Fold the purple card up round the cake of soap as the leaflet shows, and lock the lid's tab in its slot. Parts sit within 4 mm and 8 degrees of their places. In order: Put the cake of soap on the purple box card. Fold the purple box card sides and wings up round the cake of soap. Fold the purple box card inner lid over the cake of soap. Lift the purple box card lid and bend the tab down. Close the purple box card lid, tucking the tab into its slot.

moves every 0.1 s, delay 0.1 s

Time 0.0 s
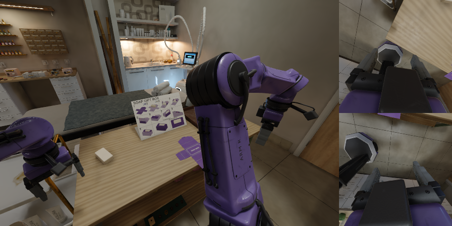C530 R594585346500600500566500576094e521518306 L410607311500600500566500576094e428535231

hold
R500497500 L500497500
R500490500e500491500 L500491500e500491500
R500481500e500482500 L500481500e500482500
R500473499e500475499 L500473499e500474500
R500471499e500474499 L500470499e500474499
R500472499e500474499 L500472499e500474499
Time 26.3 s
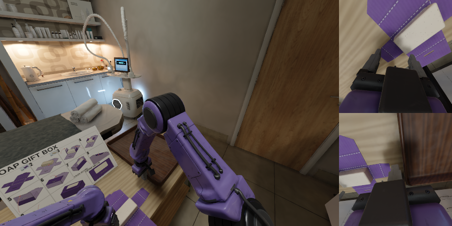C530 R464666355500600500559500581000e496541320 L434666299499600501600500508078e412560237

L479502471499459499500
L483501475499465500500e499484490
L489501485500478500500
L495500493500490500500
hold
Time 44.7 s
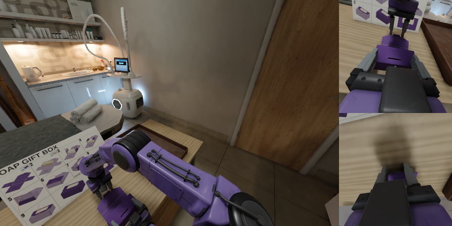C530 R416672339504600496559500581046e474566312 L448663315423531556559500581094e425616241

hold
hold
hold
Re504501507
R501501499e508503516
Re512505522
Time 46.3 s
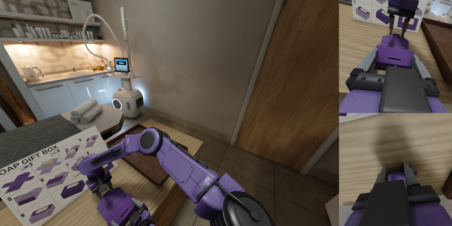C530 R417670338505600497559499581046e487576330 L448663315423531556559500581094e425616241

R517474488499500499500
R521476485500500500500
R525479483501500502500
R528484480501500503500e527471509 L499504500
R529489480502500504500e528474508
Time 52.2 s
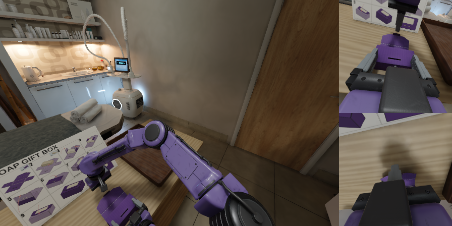C530 R414666340494600504559500581000e490570332 L448663315423531556559500581094e425616241

hold
R515499511499500498500
R532497520498500497500
R553497526497500496500e540488524
R565499521496500496500e549485525
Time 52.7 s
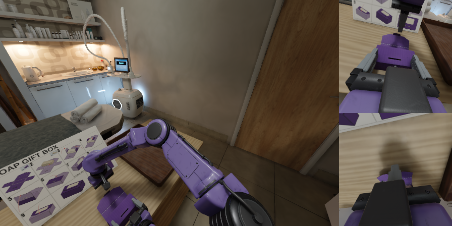C530 R419665344496600504559499581000e494569335 L448663315423531556559500581094e426616242

R571505502497500496500e551482521
R569509481e546480514
R558511469e537482508
R544510470e525487504
R523507478e510494501
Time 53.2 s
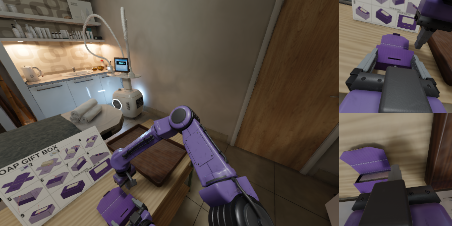C530 R448667342499600500558500581000e514561342 L448663315423531556559500581094e425616241

R507505486e499498499
R497503491e496500499
R496502494
R497501496
R498501500
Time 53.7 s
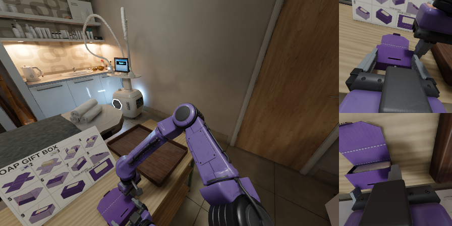C530 R453669335500600500558500581000e516560343 L448663315423531556559500581094e425616241

R496498508
R490495518
R474492529
R458490533e478514497
R445489532e467519493
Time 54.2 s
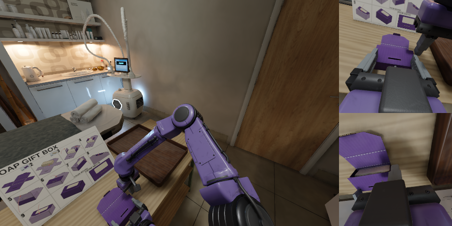C530 R449668340500600500558500581000e514561343 L448663315423531556559500581094e425616241

R441491524501500501500e461519488
R440496504502500503500e457517483
R442502484503500504500e458514479
R451506474504500505500e464511480
R462506475
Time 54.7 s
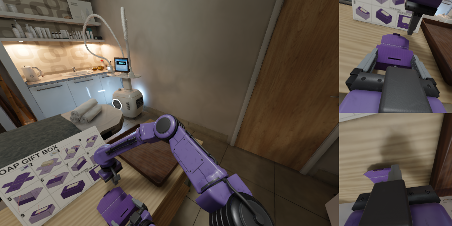C530 R424665347499600501558500581000e497569337 L448663315423531556559500581094e425616241

R478504484502500503500
R490502493
hold
hold
hold
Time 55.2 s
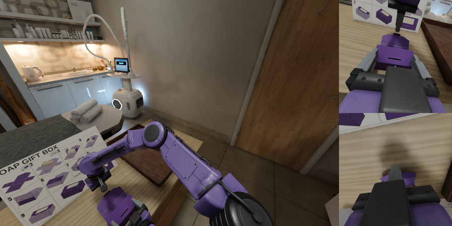C530 R414666340495600504558500581000e490571332 L448663315423531556559500581094e425616241

R500507500496501494500
R502514499492501489500
R503521497491500488500
R504522496493500492500
R506514495495500494500
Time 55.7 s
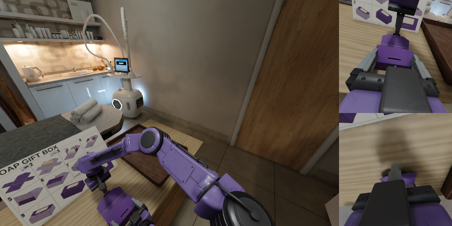C530 R415670340505600497559500581000e486577330 L448663315423531556559500581094e425616241

R507504495496500494500
R509491494495500493500
R511482492494500491500
R514478490493500490500
R517478488493500490500
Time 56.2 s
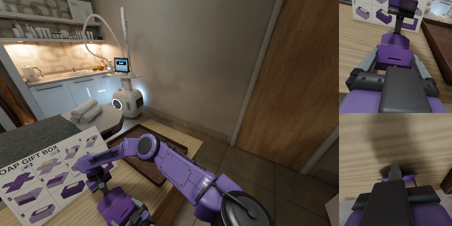C530 R418671337515598489559500581000e484580328 L448663315423531556559500581094e425616241

R519481487493500491500e506491505
R521484485495500493500e509487508
R524488483497500495500e516484512
R527492481
R527497482
